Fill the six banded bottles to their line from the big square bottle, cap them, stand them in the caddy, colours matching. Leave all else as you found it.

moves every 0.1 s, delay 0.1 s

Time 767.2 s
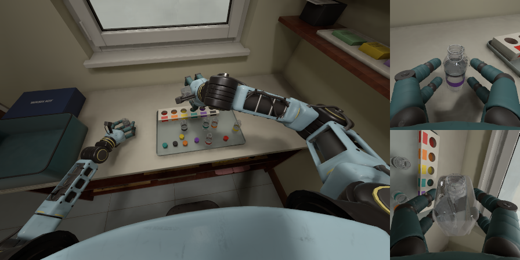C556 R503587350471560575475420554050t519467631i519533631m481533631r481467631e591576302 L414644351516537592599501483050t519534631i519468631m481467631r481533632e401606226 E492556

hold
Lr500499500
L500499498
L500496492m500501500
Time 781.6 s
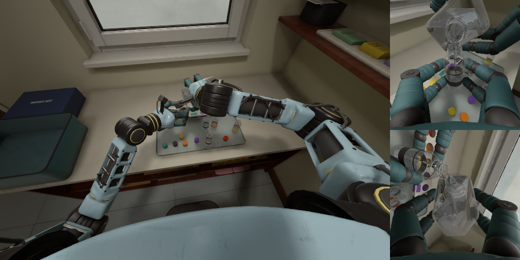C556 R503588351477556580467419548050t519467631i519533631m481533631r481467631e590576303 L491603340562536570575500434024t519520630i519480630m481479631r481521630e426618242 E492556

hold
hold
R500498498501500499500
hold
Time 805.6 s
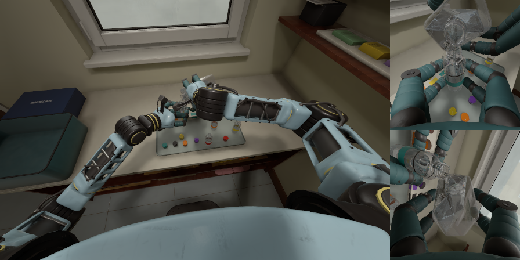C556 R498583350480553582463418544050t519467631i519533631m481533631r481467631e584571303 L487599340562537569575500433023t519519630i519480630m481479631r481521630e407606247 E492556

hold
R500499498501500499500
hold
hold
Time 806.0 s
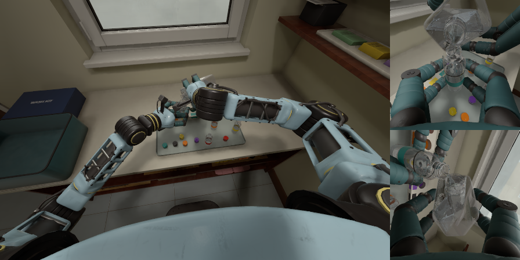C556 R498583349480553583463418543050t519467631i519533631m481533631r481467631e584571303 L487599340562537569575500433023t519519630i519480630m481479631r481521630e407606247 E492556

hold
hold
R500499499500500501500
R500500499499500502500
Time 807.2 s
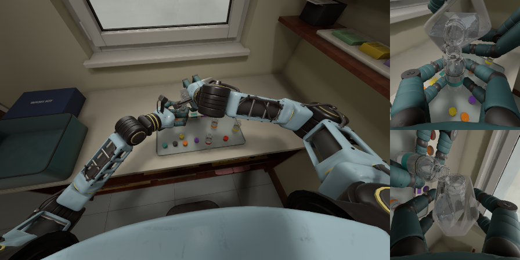C556 R498584349477556579468419548050t519467631i519533631m481533631r481467631e584572303 L487599340562537569575500433023t519519630i519480630m481479631r481521630e407606247 E492556

hold
hold
hold
hold
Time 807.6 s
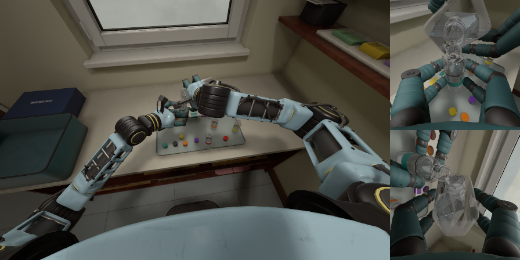C556 R498584349477556579468419548050t519467631i519533631m481533631r481467631e584572303 L487599340562537569575500433023t519519630i519480630m481479631r481521630e407606247 E492556

R502495499 L493504492
R502491498 L483510486500499500500
R502491498 L469519484500495500500
L457526486500491500500
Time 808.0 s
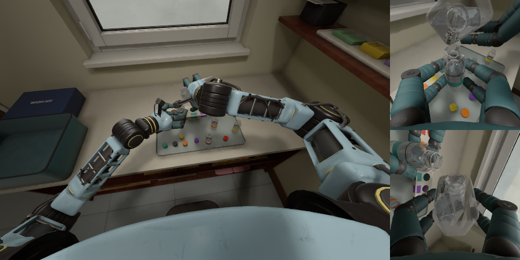C556 R498583349477556579468419548050t519467631i519533631m481533631r481467631e585572302 L484601338561537570575500434023t519519630i519480630m481479631r481521630e404605244 E492556

L448531489499486501500
L442534492499483501500
L440535494499480501500
L439535495500478501500
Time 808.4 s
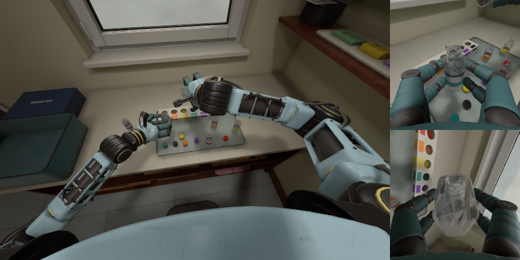C556 R503586350477556579467419548050t519467631i519533631m481533631r481467631e589575304 L473614336552537577583500445023t519519630i519480630m481479631r481521630e403608230 E492556

L439536495500477502500
L439536495500477502500
L443536496500480501500
L449535498500484501500
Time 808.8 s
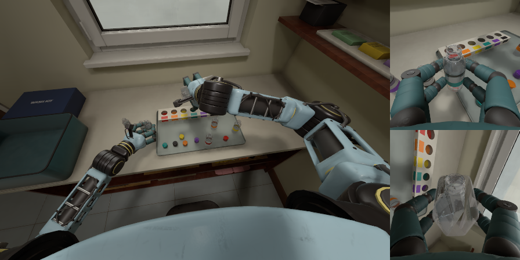C556 R503586350477556579468419548050t519467631i519533631m481533631r481467631e589575304 L449628334528538588595501470022t519519630i519480630m481479631r481521630e406609216 E492556

L461534501501489501500e510504491
L473532504501492500500
L486527505
L495520505500498500500
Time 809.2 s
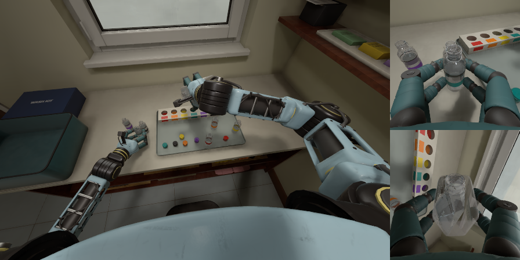C556 R503586350477556579467419548050t519467631i519533631m481533631r481467631e589575304 L436638335517537591598501481022t519519630i519480630m481479631r481521630e410610211 E492556

L500511503
L501505501
hold
hold
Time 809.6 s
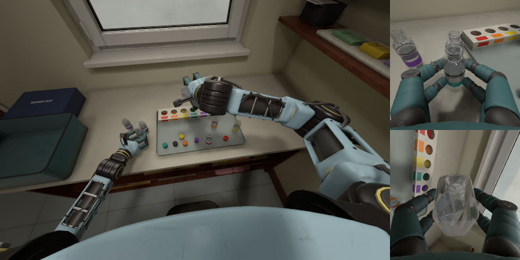C556 R502586350477556579468419548050t519467631i519533631m481533631r481467631e589575304 L435644337516537591598501483022t519519630i519480630m481479631r481521630e411611212 E492556

hold
hold
hold
hold
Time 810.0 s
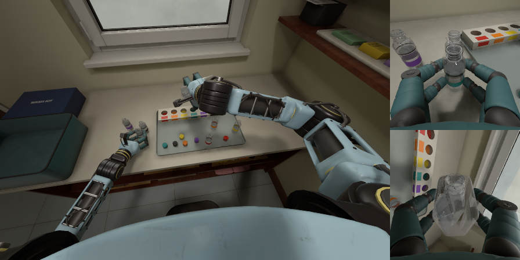C556 R502586350477556579468419548050t519467631i519533631m481533631r481467631e589575304 L435644337516537591598501483022t519519630i519480630m481479631r481521630e412611212 E492556

hold
hold
hold
hold
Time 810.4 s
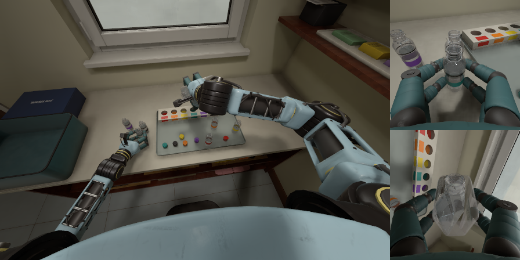C556 R502586350477556579468419548050t519467631i519533631m481533631r481467631e589575304 L435644337516537591598501483022t519519630i519480630m481479631r481521630e412611212 E492556

hold
R501490499498500503500 Lt500486495i500521491m500522491r500479492
R501481499496500505500 L500499498t500498499i500508497m500509497r500492497
R501475499495500506500 Lt500510501i500492500m500493500r500507500
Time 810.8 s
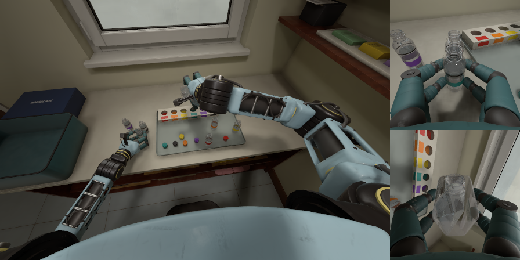C556 R503584350476557579469419549050t519467631i519533631m481533631r481467631e589575304 L435644337516537591598501483023t519519630i519480630m481479631r481521630e412611212 E492556

R501475499494500506500 L499498496t500515501i500486501m500487501r500513501
R500478498495500506500e501490503 L498493486t500515501i500485501m500486501r500513501
R500482498496500505500 L497488473t500508500i500490501m500490500
R500488498 L498483463i500496500m500496500r500504500
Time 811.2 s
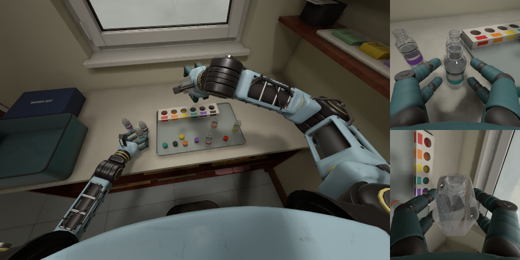C556 R502577350471560574475420555050t519467631i519533631m481533631r481467631e589572305 L435643334516538591598501483050t519534631i519468631m481467632r481532631e411611210 E492556

L503482460500501500500
R501497499 L515484470499504500500t500499500m500501500
L529487484499508500500
L547491503498516500500
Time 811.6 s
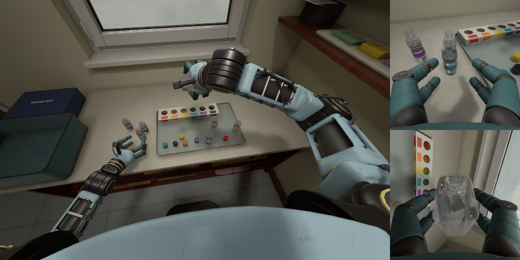C556 R502575350470561574476421556050t519467631i519533631m481533631r481467631e589571305 L437637323518538591598501480053t519534631i519466631m481465631r481535631e410605199 E492556

L562495517498523500500e468498550
L571498526498531500500e457492577
L573499528498536500500e457483594
L566500527498536500500e465475597
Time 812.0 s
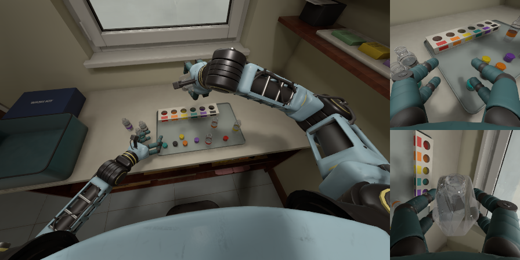C556 R502575350471561574476421556050t519467631i519533631m481533631r481467631e589571305 L459636328542540582589500454052t519534631i519466631m481466631r481535631e402605212 E492556

L559501525498535500500e479471594
L554501525499534499500e496477585
L554500526501533498500e520495572
L558497528502533497500
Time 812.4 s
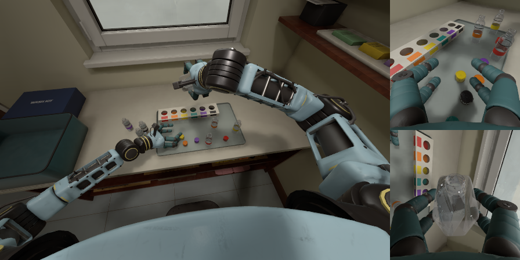C556 R498571349471561574476421556050t519467631i519533631m481533631r481467631e585567304 L477633336571541557564498423052t519534631i519466631m481466631r481535631e391595242 E492556

L566496529503534494500
L571498530504534493500
L569501528504529493500
L561505524503522494500
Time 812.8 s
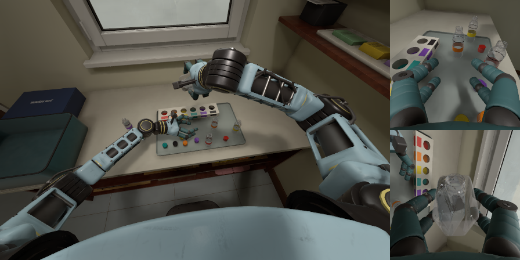C556 R499571349471561574476421556050t519467631i519533631m481533631r481467631e585567304 L499633346590535527529498404052t519534631i519466631m481466631r481535631e409600262 E492556

L548508516502515496500
L534508511502509498500
L520506505
hold
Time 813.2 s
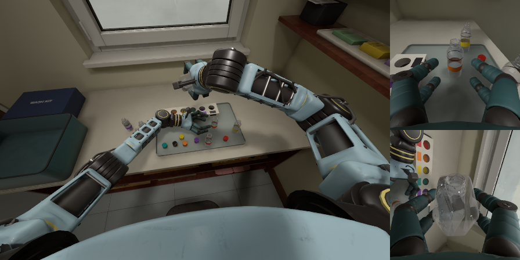C556 R498571349471561574476421556050t519467631i519533631m481533631r481467631e585567304 L515636351595529510511500401052t519534631i519466631m481466631r481535631e434597276 E492556

hold
L499499499500500500500
L499499499
hold
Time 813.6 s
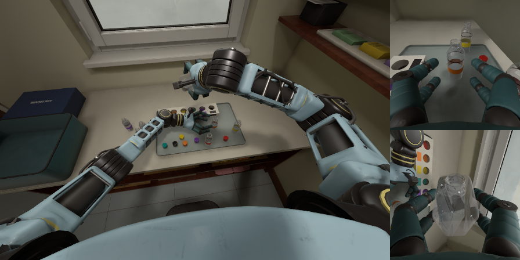C556 R498571349470561574476421556050t519467631i519533631m481533631r481467631e585567304 L516637352595529510510500401052t519534631i519466631m481466631r481535631e438595278 E492556

hold
hold
hold
hold
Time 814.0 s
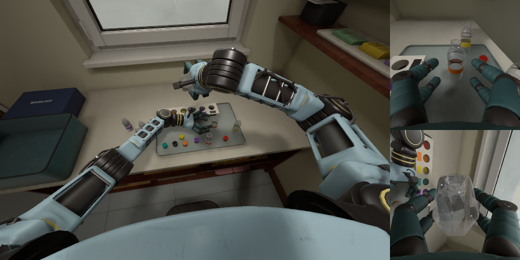C556 R498571349470561574476421556050t519467631i519533631m481533631r481467631e585567304 L516637352595529510510500401052t519534631i519466631m481466631r481535631e438595278 E492556

hold
hold
L508501499t500496500i500504500m500504500r500496500
L517503499500500501500t500495500i500505500m500505500r500495500
